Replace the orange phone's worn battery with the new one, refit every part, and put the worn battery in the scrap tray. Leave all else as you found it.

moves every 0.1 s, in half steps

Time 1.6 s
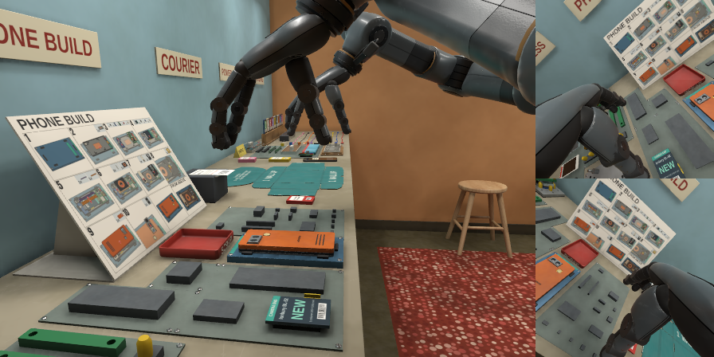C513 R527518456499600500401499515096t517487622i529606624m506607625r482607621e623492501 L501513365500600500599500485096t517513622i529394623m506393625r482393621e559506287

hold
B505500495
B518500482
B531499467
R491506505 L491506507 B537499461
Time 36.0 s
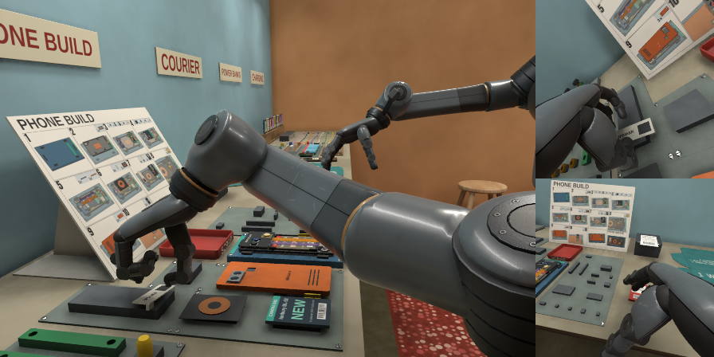C513 R549543483482585450405499533096t517487622i529606623m506607625r482607621e669502495 L458563368496599488600504499017t517477608i526431609m506456575r487460566e541530302

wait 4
L499500497
hold
hold
hold
L510490513t500495499i500505500
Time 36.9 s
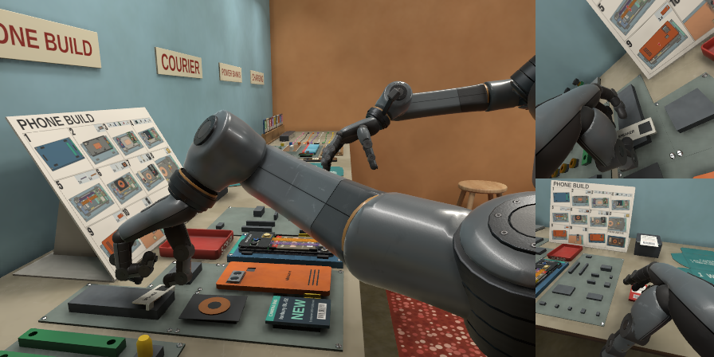C513 R549543483482585450405499533096t517487622i529606623m506607625r482607621e669502495 L458563367496599488600504499017t517477608i526431609m506456575r487460566e541530302

L523482529501500498500
L539482551503500499500
L553488570505500498500t500498500i500505500
L560492579505500498500
L563496583505500498500t500499500
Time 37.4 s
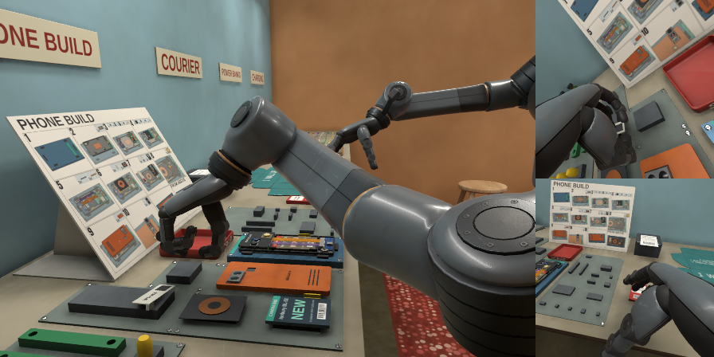C513 R549543483482585450405499533096t517487622i529606623m506607625r482607621e669502495 L471559384497600492600503499008t518472607i525439609m506456575r487460566e540532308

L564498585505500498500t500497500e492510544
L563500583506502496500e492506546
L564500585506502496500t500501500i500501500
L565504583505500498500t500498499i500504499m500500498r500500499
L562504580505500498500t500501500i500501500m500500501r500500501
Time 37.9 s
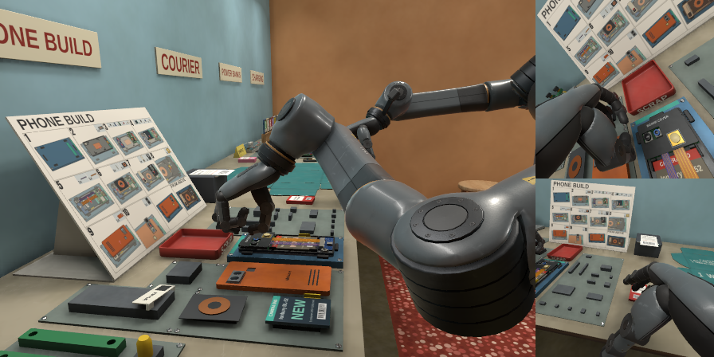C513 R549543483482585450405499533096t517487622i529606623m506607625r482607621e669502495 L489560407499600497600501499004t518470607i525441608m506456574r487460566e538535321

L556506573505500498500t500496499i500503499m500500499r500500499
L542510556505500498500t499499501i500498501m500500501r500500501
L527516535
L513512516t500500501
hold
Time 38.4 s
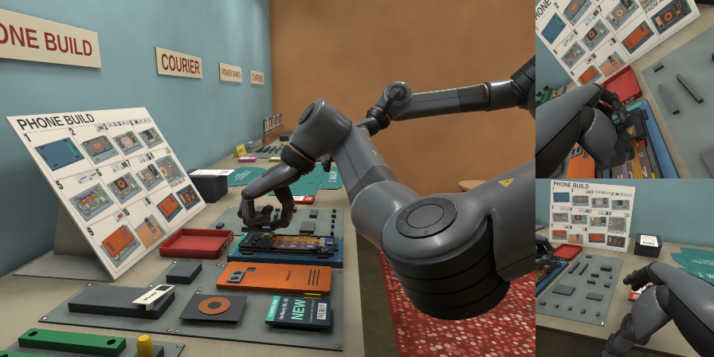C513 R549543483482585450405499533096t517487622i529606623m506607625r482607621e669502495 L497563418501600500600499499004t517468608i525440609m506456575r487460567e539538331

hold
hold
L499506497e499496493
L499512497500502500500
L498514499
L500512500
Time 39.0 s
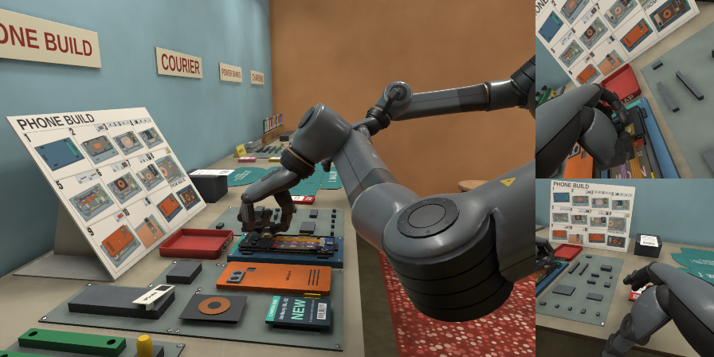C513 R549543483482585450405499533096t517487622i529606623m506607625r482607621e669502495 L496565417501600499600499498004t517468608i525440609m506456575r487460567e539538330

hold
L500502500
L500500500
hold
Lt500496500i500503500
Lt500494500i500505500
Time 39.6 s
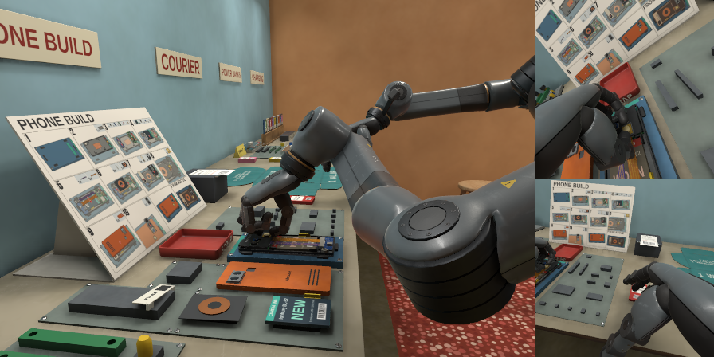C513 R549543483482585450405499533096t517487622i529606623m506607625r482607621e669502495 L497566418501600500600499498002t517467608i525441609m506456575r487460567e540538330

Lt500499500i500505500
Li499505500
Lt501494496i500506496m500500499r500500499
Lt502486493i499511492m500500497r500500497
Lt503480489i499515488
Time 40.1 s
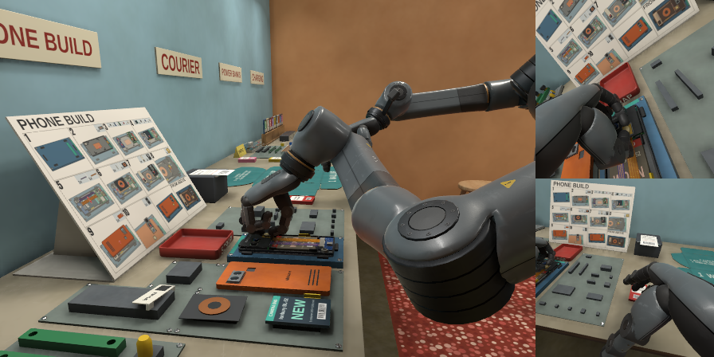C513 R549543483482585450405499533096t517487622i529606623m506607625r482607621e669502495 L496566418501600500600499498000t517466608i525444609m506456573r487460565e540538330

Lm500500497r500500497
Li499517488m500500497r500500497
Lm500500497r500500497
Lm500500497r500500497
hold
Lm500500497r500500497
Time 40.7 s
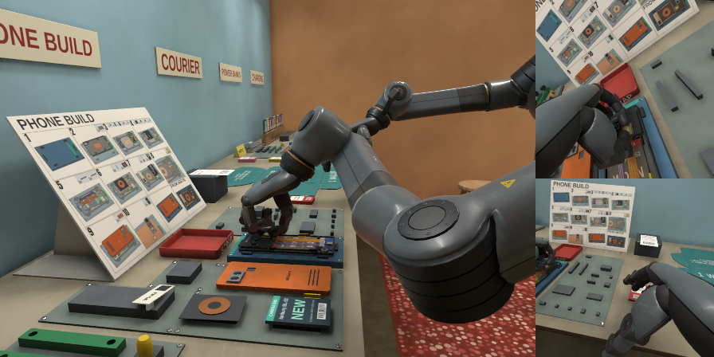C513 R549543483482585450405499533096t517487622i529606623m506607625r482607621e669502495 L496565418501600500600499498000t516465608i525444609m506456568r487460560e540538330

L501496498
L501492498m500500497r500499498
L501486498
L501482498
R501498498 L501484498m500499498r500499499
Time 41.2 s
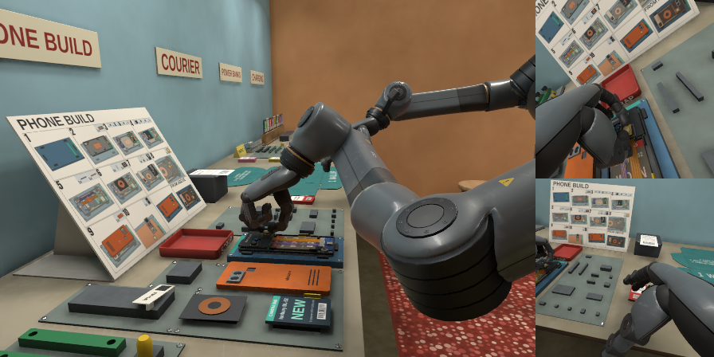C513 R549543483482585450405499533096t517487622i529606623m506607625r482607621e669502495 L497563418501600500600499498000t516465608i525444609m506456565r487459558e539537330

hold
hold
hold
R502500501 L511490515501498498500t505482490i499516489r500499499
L525482534501496498500t505485491i499514491
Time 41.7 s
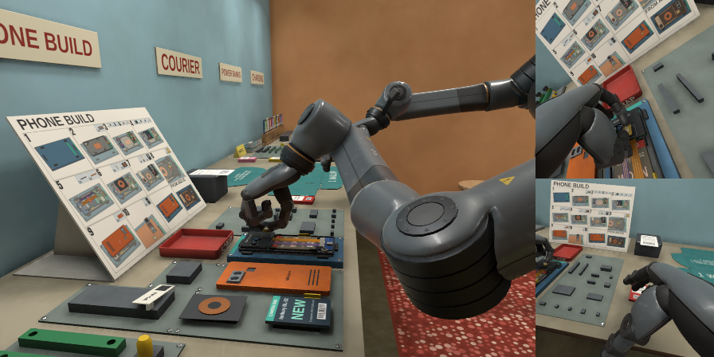C513 R549543483482585450405499533096t517487622i529606623m506607625r482607621e669502495 L497562419501600500600499499000t515465608i525444609m506455563r487458557e539537332

L541484558500492500500t505486492i499512492
L555492577500490500500t504488493i499511493
R500500500 L563498589501490498500t503489494i499510494e506476585
L566500592501488498500e500452582
L565506590501488498500t503490494i499509494e501438585
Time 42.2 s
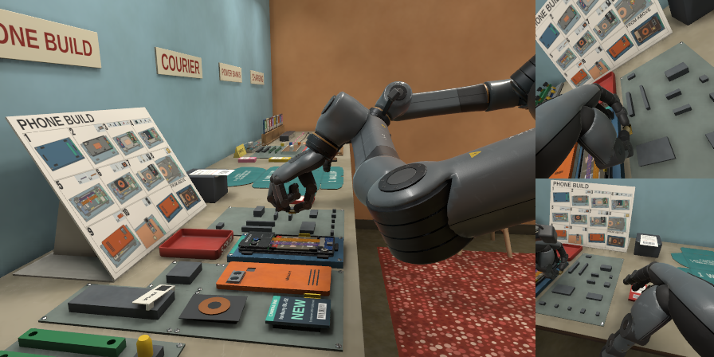C513 R549543483482585450405499533096t517487622i529606623m506607625r482607621e669502495 L512560439502600500600498507000t516465608i525444610m506455563r486457556e540531351

L561516584501490498500t503490495e509442577
L541536558501494498500i499509495e507454551
L521550528i499508495e501470524
L504542506501498498500e500490506
L499526497t503491495e501504498
